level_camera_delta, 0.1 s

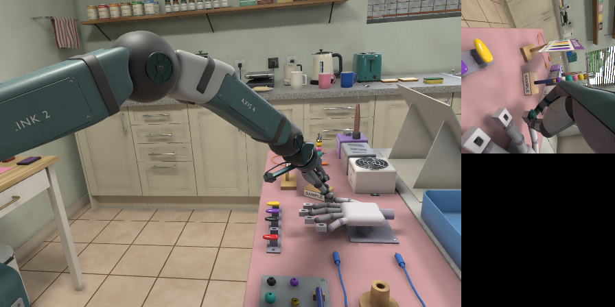R 224 390 777, 51 85 -11, 24 -2 97, 2, tips 13 35 123, 16 58 125, 7 45 63. Base. Camera 452, -2 32 95, 100 7 0

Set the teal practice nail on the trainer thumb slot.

R500507499500498496498t508533484i507468483m500500500 B500500500
